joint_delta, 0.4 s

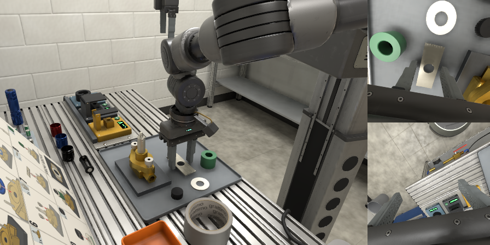R joints -39 139 36 130 -56 18 167, 412 -330 1129, 0 0 -100, 0 100 0, 110. L joints 85 9 -113 97 -67 -8 104, 465 82 883, 0 0 -100, 95 30 0, 45. Torso joints 825. Base. Camera 656 652 1325, -28 -83 -48, -96 29 6

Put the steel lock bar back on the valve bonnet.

L494498498492504497494460 B500500500
